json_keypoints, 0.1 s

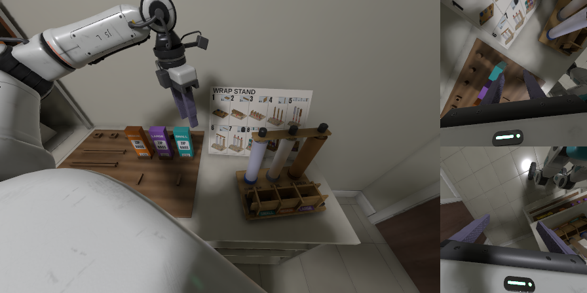R 340 -390 312, 0 0 -100, 0 100 0, 128. L 414 355 251, 8 -3 -100, -28 -96 0, 51. Base. Head 34 45. Camera 137 46 525, 59 39 -71, 56 -83 0
{"right": {"points": [340.0, -390.2, 431.6, 340.0, -464.0, 311.5, 340.0, -316.0, 311.7]}, "left": {"points": [403.9, 357.8, 370.6, 403.6, 320.5, 251.1, 423.6, 389.0, 251.0]}, "base": [0.0, 0.0, 0.000], "head": [0.593, 0.786]}

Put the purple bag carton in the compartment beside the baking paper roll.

{"right": {"points": [340.1, -390.2, 431.4, 340.1, -464.1, 311.3, 340.1, -316.1, 311.4]}, "left": {"points": [395.2, 393.3, 358.5, 390.2, 356.0, 239.1, 421.2, 420.3, 239.0]}, "base": [-0.1, 0.0, 0.000]}
